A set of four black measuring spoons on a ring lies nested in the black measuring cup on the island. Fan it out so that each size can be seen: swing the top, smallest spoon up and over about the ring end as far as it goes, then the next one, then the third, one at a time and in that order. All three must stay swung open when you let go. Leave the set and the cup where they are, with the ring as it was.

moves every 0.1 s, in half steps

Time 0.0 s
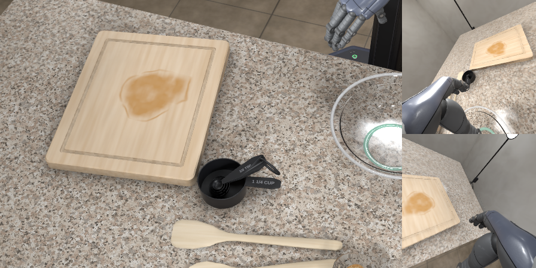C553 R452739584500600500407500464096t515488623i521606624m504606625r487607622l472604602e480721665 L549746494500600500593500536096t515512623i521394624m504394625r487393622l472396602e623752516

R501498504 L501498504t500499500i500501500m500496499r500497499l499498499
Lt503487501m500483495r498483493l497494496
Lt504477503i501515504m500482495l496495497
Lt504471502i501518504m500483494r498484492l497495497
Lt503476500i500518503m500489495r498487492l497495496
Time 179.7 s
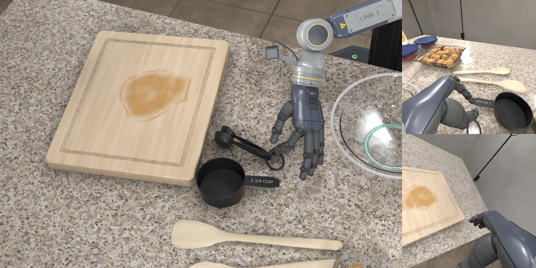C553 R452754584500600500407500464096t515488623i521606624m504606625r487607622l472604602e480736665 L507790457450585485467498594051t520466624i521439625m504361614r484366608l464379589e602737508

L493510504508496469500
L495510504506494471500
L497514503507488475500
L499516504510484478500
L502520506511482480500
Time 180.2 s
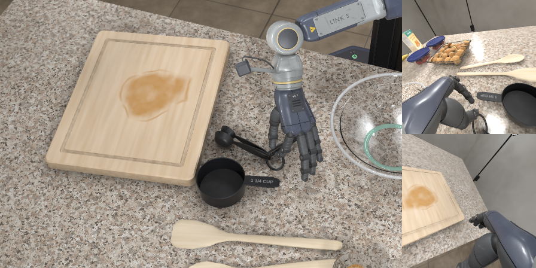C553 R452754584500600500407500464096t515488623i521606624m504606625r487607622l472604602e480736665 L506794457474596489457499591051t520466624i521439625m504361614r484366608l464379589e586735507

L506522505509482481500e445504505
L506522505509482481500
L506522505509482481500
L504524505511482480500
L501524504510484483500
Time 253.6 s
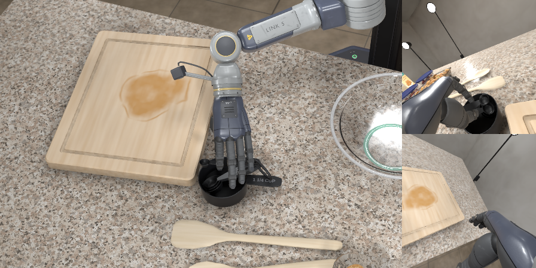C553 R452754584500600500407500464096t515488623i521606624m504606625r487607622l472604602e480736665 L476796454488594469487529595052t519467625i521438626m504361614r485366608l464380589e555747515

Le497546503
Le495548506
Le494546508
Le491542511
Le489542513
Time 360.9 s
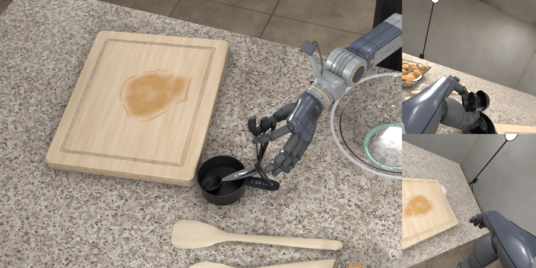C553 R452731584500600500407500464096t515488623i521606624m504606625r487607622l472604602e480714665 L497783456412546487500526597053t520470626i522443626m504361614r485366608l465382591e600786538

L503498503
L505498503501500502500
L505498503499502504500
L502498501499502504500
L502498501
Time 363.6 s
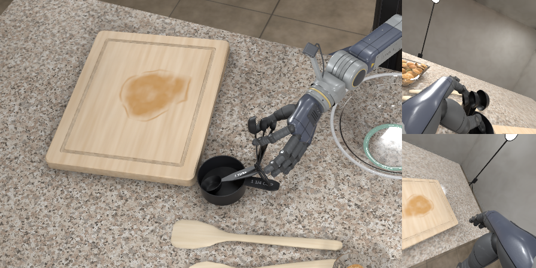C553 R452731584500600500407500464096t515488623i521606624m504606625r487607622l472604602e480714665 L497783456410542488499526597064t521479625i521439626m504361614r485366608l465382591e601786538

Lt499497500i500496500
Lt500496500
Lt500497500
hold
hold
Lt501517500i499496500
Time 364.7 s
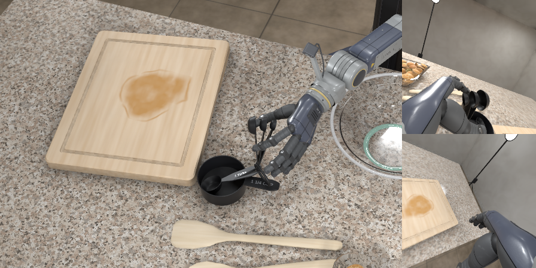C553 R452731584500600500407500464096t515488623i521606624m504606625r487607622l472604602e480714665 L497783456410542488499526597094t521500625i520420628m504361614r485366608l465382591e601786538

Li500492500
Li500494499
Lt499504499i500495499
Lt499507499i501494499
Lt499507498i501493499
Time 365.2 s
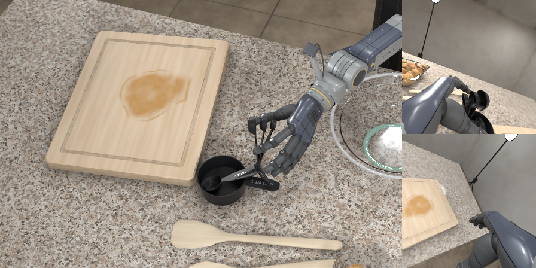C553 R452731584500600500407500464096t515488623i521606624m504606625r487607622l472604602e480714665 L497783456410542488499526597096t520508624i521410627m504361614r485366608l465382591e601786538

Li501493499
L501496504i500496499
L502488506t500502500
L502480508t500503500e504492493
L501472510t500501500e504492491
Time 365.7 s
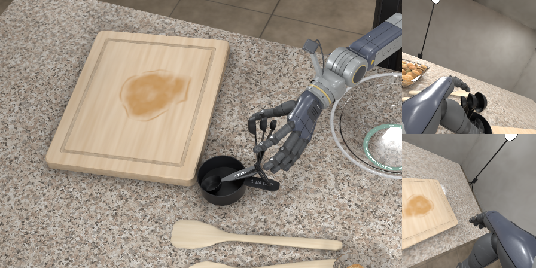C553 R452731584500600500407500464096t515488623i521606624m504606625r487607622l472604602e480714665 L497781457410542488499526597096t520512623i521404625m504361614r485366608l465382591e601785538

L502464514t500497500e498498494
L501452518501500498500t500496501e493500496
L502444522500500494500t500498500
L500436529498498486500t500501500
L502430535499494482500
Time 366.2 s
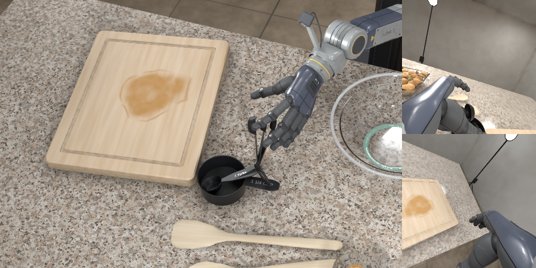C553 R452731584500600500407500464096t515488623i521606624m504606625r487607622l472604602e480714665 L497766463414549487500526597096t520510623i521404625m504361614r485366608l465382591e600784536

L503428541500492477500t500502500
L505430546499492473500e483462455
L507436552500492471500t500499500e484454451
L510444557500492473500t500498500e480454454
L513456559500494477500t500498500
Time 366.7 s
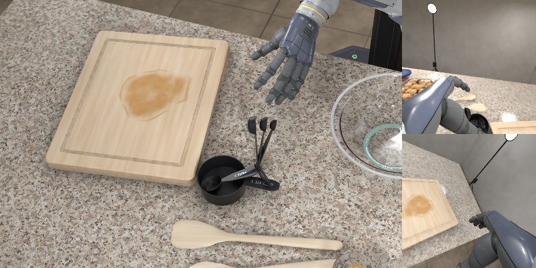C553 R452731584500600500407500464096t515488623i521606624m504606625r487607622l472604602e480714665 L499750476429567480498527596096t520510623i521404625m504361614r485366608l465382591e595775526

L514466556499496482500t500500499
L514476550499498488500t500502500
L513482544500498494500t501503500
L511488538501500496500t500501500
L510492528t500497500
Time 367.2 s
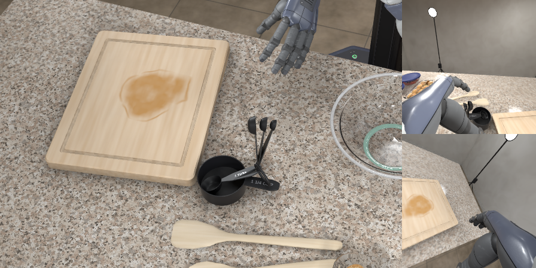C553 R452731584500600500407500464096t515488623i521606624m504606625r487607622l472604602e480714665 L503745487435573478498527596096t520512623i521404625m504361614r485366608l465382591e592771522

L507496517
Lt500499500
Lt501502500
Lt501503499
Lt499502500
Lt499500500
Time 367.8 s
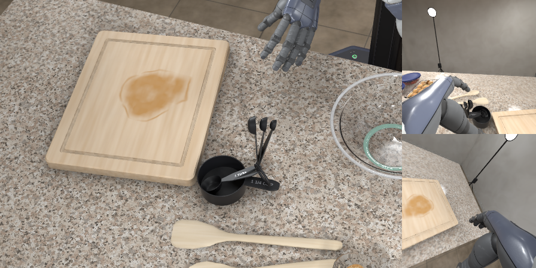C553 R452731584500600500407500464096t515488623i521606624m504606625r487607622l472604602e480714665 L503745488435573479499527596096t520512623i521404625m504361614r485366608l465382591e592771522

hold
Lt500497500
Lt500498500
Lt500501500
Lt501503500
Lt500502500
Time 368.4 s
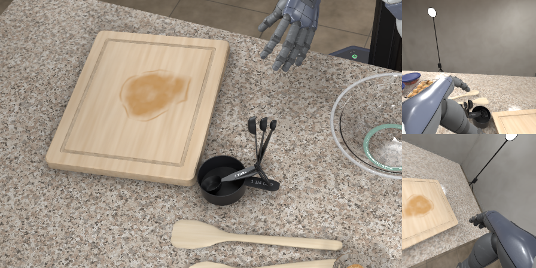C553 R452731584500600500407500464096t515488623i521606624m504606625r487607622l472604602e480714665 L503745488435573479499527596096t520511623i521404625m504361614r485366608l465382591e592771522

L501498504t500498500
hold
hold
Lt500501500
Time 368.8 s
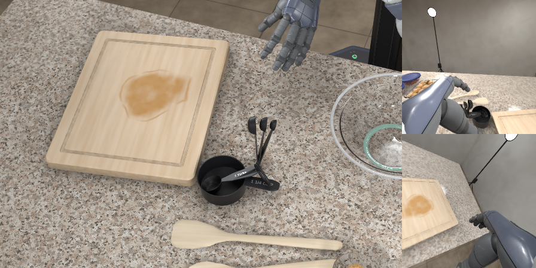C553 R452731584500600500407500464096t515488623i521606624m504606625r487607622l472604602e480714665 L503745488435573479499527596096t520509623i521404625m504361614r485366608l465382591e592771522

Lt500502500
hold
Lt500500499
Lt500499500
hold
Lt500501500
done
